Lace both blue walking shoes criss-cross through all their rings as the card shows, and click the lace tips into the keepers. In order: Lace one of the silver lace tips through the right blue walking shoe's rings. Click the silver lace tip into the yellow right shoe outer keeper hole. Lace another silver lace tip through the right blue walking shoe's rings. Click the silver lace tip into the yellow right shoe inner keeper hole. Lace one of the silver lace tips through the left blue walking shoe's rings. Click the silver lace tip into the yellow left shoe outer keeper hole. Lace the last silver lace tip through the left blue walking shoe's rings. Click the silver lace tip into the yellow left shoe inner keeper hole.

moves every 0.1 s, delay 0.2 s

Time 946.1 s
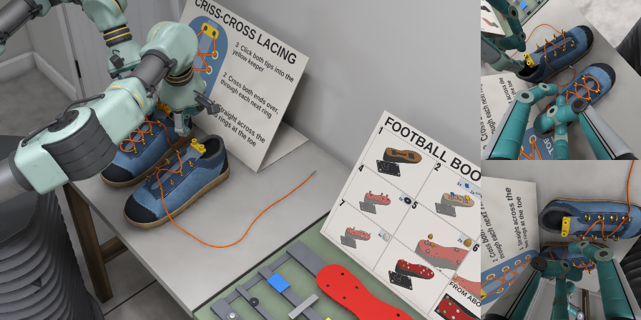C544 R467702493505597523405512472030t500524615i519511647m480511646e431648417 L441704508532581452416501445021t500472601i512493647m488494647e377669588

R488500504497522508500 L525472535508504522500t500500498
R487501505497522507500 L523477533508503521500
R487502505497522507500 L520482529507503518500
R486503506497522507500 L515488522506502514500
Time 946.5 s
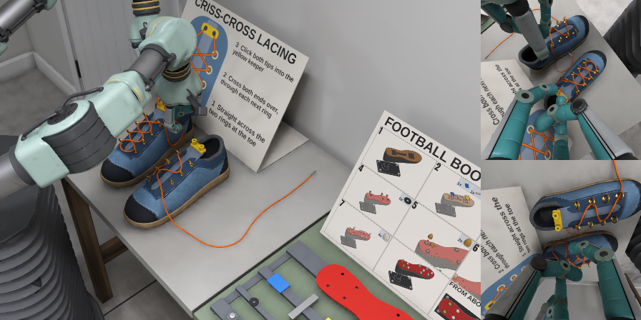C544 R464702495502598520400503494030t500524615i519511647m480511646e430648421 L449695519511590457416486448021t500472602i512493647m488494647e386659580

R486504506496523507500 L509493514
R486505506496523507500 L504496507503500504500t500500501
R486506506496523507500 Lt500500502
R486508506496522507500
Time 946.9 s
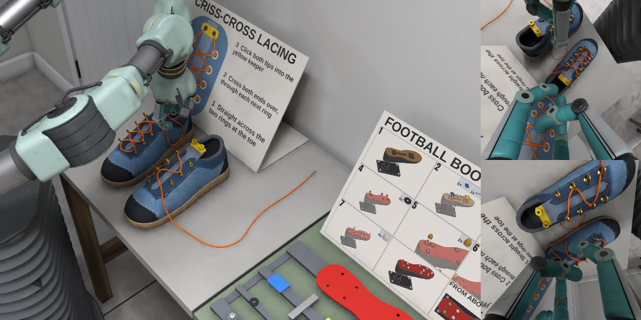C544 R459703497497599516403494522030t500524615i519511647m480511646e429648425 L455689529491593464419472449021t500472600i512493647m488494647e395651569

R487510505495522507500
R488514504495521506500
R488518504496519505500 Lt500500498
R490521503497515504500
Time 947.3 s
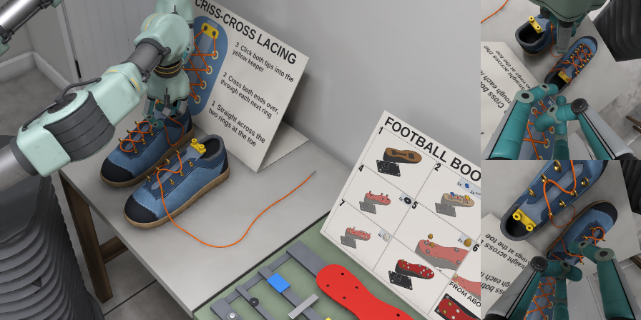C544 R455706500493599512413488547030t500524615i519511647m480511646e428649429 L456689530489593465419472449021t500472602i512493647m488494647e395650568

R493523502498510502500
R495524500
R497525499
R499525499 Lt500500501
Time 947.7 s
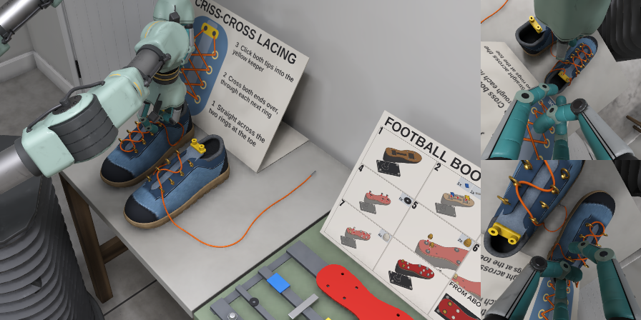C544 R452712501490599510423486563030t500524615i519511647m480511646e429653431 L456689530490593465419472449021t500472601i512493647m488494647e395650568

R499525499500500500500 Lt500500502
R499524499
R499523499
R499519498
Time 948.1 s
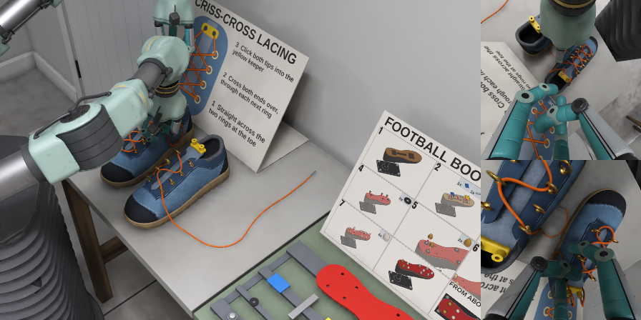C544 R452722501490599509425486565030t500524615i519511647m480511646e431657431 L456689530490593465419472449021t500472601i512493647m488494647e395650568

R499514498 Lt500500498
R499508498
hold
hold
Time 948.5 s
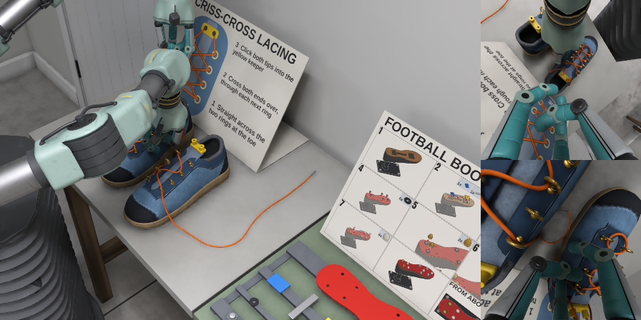C544 R452729501490599509425486565030t500524615i519511647m480511646e432662430 L456689530490593465419472449021t500472602i512493647m488494647e395650568

hold
Lt500500501
Lt500500502
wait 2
R498499499
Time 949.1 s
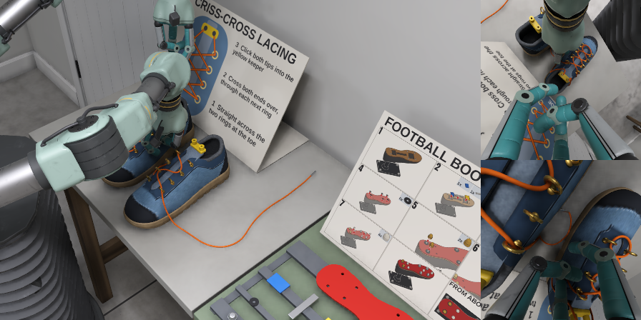C544 R452730501490599509425486565030t500524615i519511647m480511646e432662430 L456689530490593465419472449021t500472601i512493647m488494647e395650568

R497499500 Lt500500498
R495499502
R494499503
R493499504
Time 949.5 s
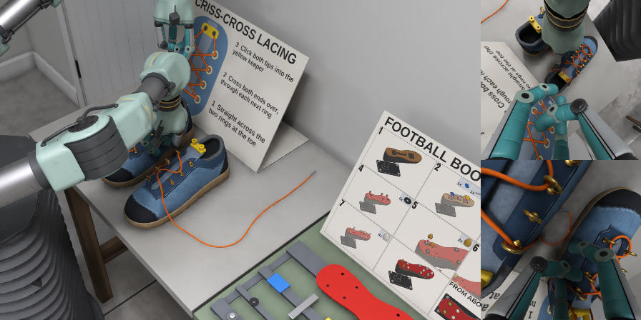C544 R452730501490599509425486565030t500524615i519511647m480511646e432662430 L456689530490593465419472449021t500472602i512493647m488494647e395650568

R493498504
R492498504 Lt500500501
R491499505 Lt500500502
R491499505i501502501
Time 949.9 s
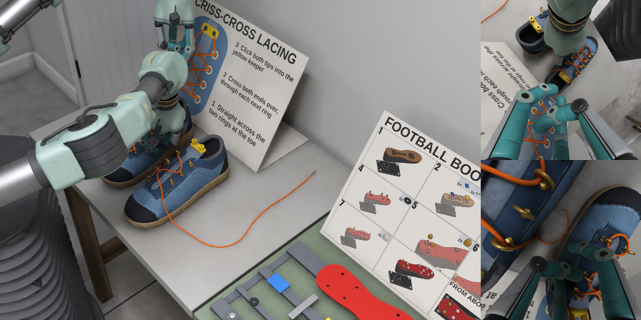C544 R450730503490599509425487565029t500524615i519511646m481509646e432662431 L456689530490593465419472449021t500472600i512493647m488494647e395650568

R491499505i502504501
R491499504i502506502
R492499504i502507502 Lt500500498
R492499504i502508502
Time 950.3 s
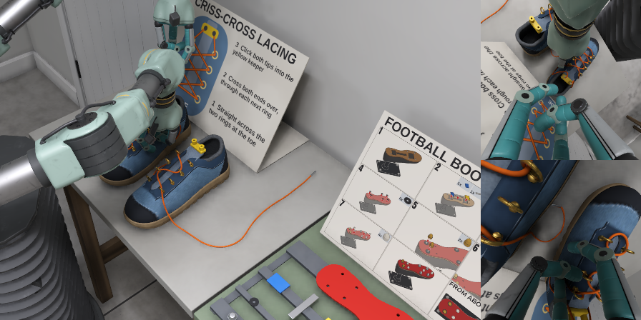C544 R449730504490599509425487565029t500524615i519510646m481509646e431662432 L456689530490593465419472449021t500472602i512493647m488494647e395650568

R492499504
R491499505i501505500
R491499505i500503499
R491499505i499501499 Lt500500501
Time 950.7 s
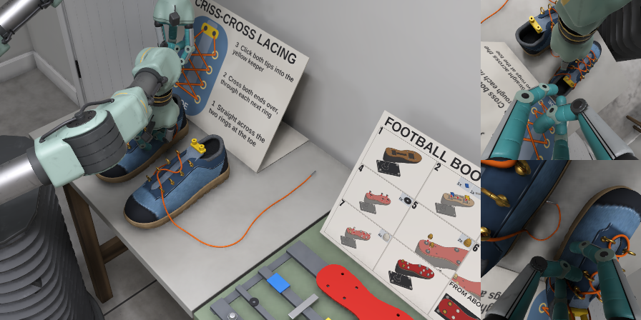C544 R447730506490599509425487565031t500524615i521513648m481510646e431662434 L456689530490593465419472449021t500472600i512493647m488494647e395650568

R492499504i499499499 Lt500500502
Ri499498499
Ri499497500
hold
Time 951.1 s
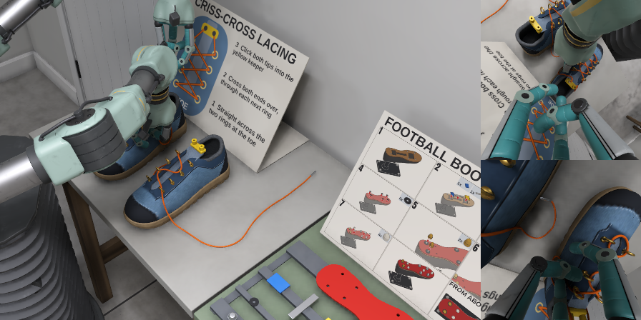C544 R445730507490599509425487565030t500524615i520513646m481509646e430662435 L456689530490593465419472449021t500472601i512493647m488494647e395650568

Ri500499501 Lt500500498
Ri501501501
Ri496499501m504500501
Ri491496500m509498501
Ri491495500 Lt500500501
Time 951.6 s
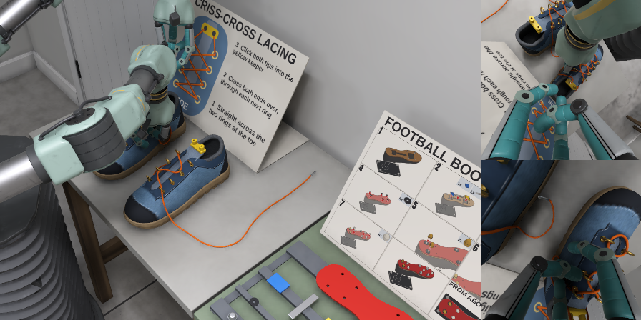C544 R444730508490599509425486565029t500524615i519510646m481508646e430662435 L456689530490593465419472449021t500472601i512493647m488494647e395650568

hold
Lt500500502
hold
Rm501500500
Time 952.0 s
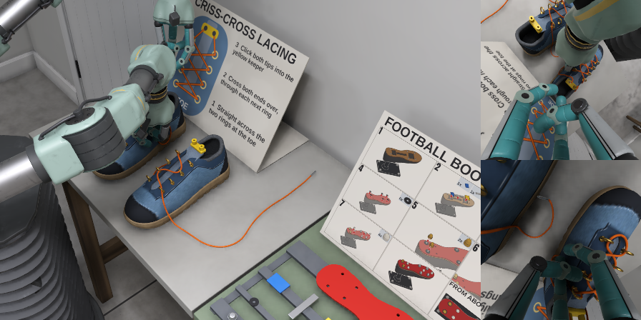C544 R444730508490599509425486565018t500524615i511507647m488506647e430662435 L456689530490593465419472449021t500472601i512493647m488494647e395650568

hold
Lt500500498
hold
hold
hold
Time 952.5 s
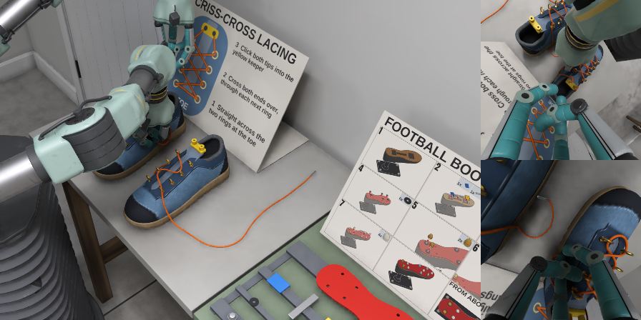C544 R444730508490599509425486565016t500524615i510506647m490505647e430662435 L456689530490593465419472449021t500472602i512493647m488494647e395650568

hold
R501497498 Lt500500501
R503495496 Lt500500502
R505492493499500499500
R507491489498500497500
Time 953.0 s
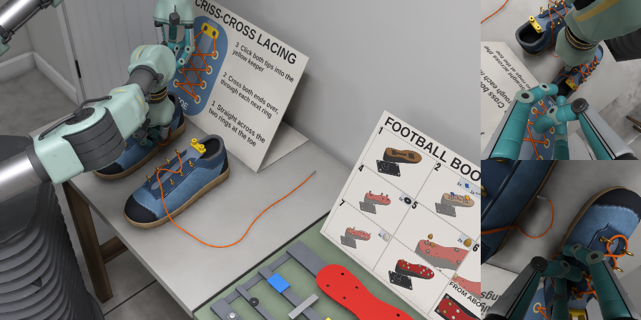C544 R444730508490599509425486565016t500524615i510506647m490505647e430662435 L456689530490593465419472449021t500472601i512493647m488494647e395650568

R505492486495499494500
R502494484493498490500 Lt500500498
R497497483490498487500
R493498483488497485500
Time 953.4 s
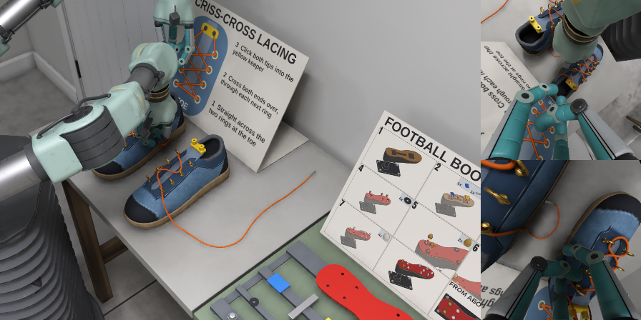C544 R446728505493599507425490565016t500524615i510506647m490506647e430660434 L456689530490593465419472449021t500472603i512493647m488494647e395650568

R491501483487497484500
R490502482487497484500
R492505481488498484500 Lt500500501
R493508480489498486500 Lt500500502
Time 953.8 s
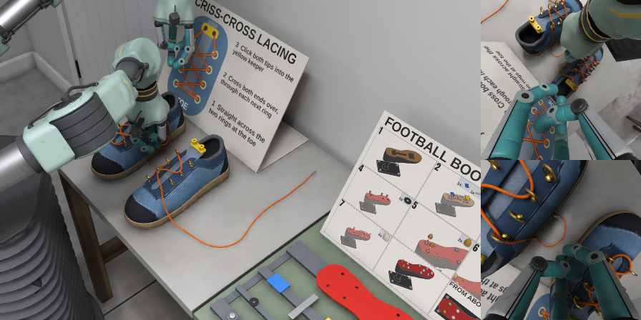C544 R445728500508600494423510563016t500524615i510506647m490506647e427653435 L456689530490593465419472449021t500472601i512493647m488494647e395650568

R495511481491499488500
R497512483492499491500
R499512486494499493500
R499510489496499495500 Lt500500498
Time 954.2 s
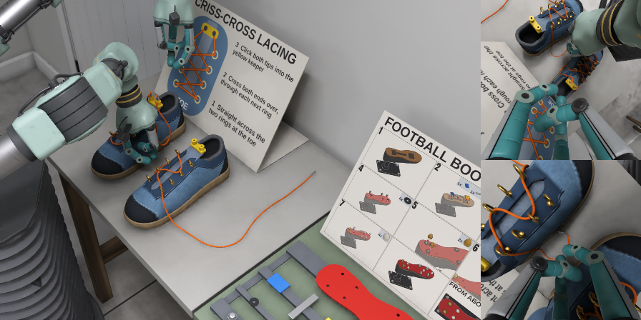C544 R444730493525595482425531558016t500524615i510506647m490506647e424648438 L456689530490593465419472449021t500472602i512493647m488494647e395650568

R500507492497499496500
R499504495
R499501497
hold
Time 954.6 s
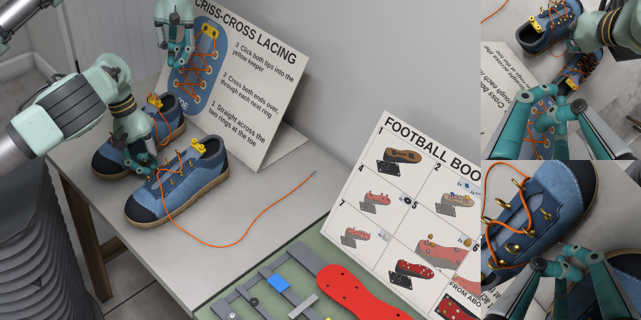C544 R444734490531592477426539556016t500524615i510506647m490506647e423648440 L456689530490593465419472449021t500472601i512493647m488494647e395650568

Lt500500501
Lt500500502
hold
hold
hold
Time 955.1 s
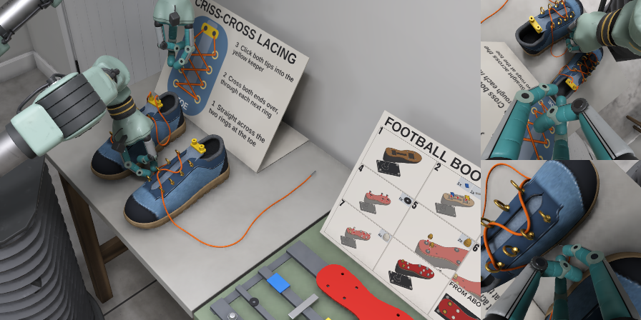C544 R444735489532592476427540555016t500524615i510506647m490506647e423649440 L456689530490593465419472449021t500471601i512493647m488494647e395650568

Lt500500498
R499500499
R500503498500499499500
R500506498499498498500
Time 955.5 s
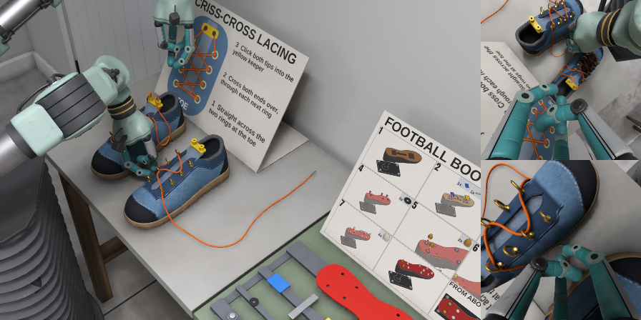C544 R444735489532592476427540555016t500524615i510506647m490506647e423649440 L456689530490593465419472449021t500472602i512493647m488494647e395650568

R500509498499497498500
R500510498498497498500 Lt500500501
R499510498 Lt500500502
R499509498499498498500
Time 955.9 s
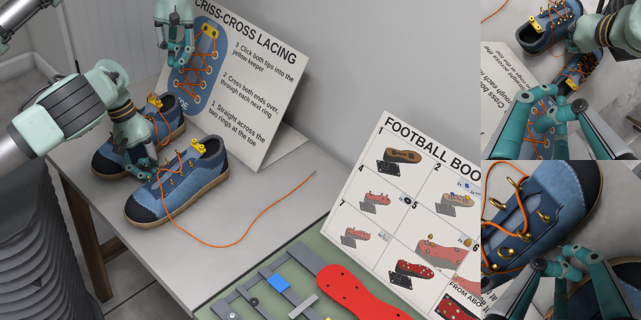C544 R444737489534591476426542553016t500524615i510506647m490506647e423649441 L456689530490593465419472449021t500472601i512493647m488494647e395650568

R500507499500499499500
R500505499
R500504499 Lt500500498
R499503498 Lt500501498
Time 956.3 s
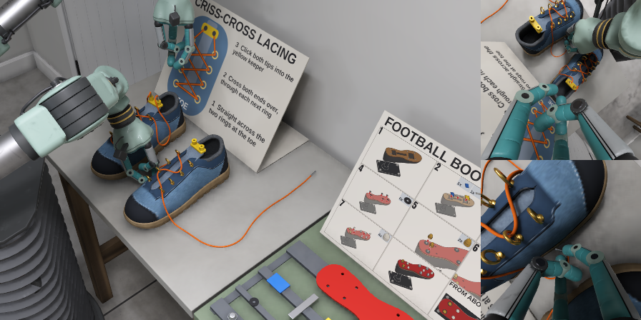C544 R445740488536590475426544551016t500524615i510506647m490506647e423651442 L456689530490593465419472449021t500472603i512493647m488494647e395650568

R499503498
R499502499
hold
Ri500501500 Lt500499501
